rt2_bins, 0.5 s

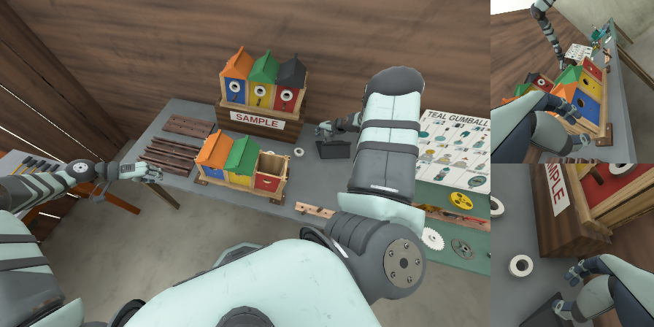R 477 -552 914, -5 -10 -99, 100 -2 -5, 32, tips 13 17 104, 20 62 106, 5 62 105, -8 33 55. L 497 194 962, 0 -34 -94, 2 94 -34, 23, tips 12 -22 105, 20 -57 106, 6 -58 106, -9 -34 55. Base. Camera 117 -25 1518, 49 -19 -85, -35 -94 0

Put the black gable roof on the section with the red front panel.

0 121 45 98 116 121 81 150 128 128 128 128 128 128 128 128 128 128 128 128 128 128 128 128 128 128 179 128 128 128 128 128 128 128 128 128 128 128 128 128 128 128
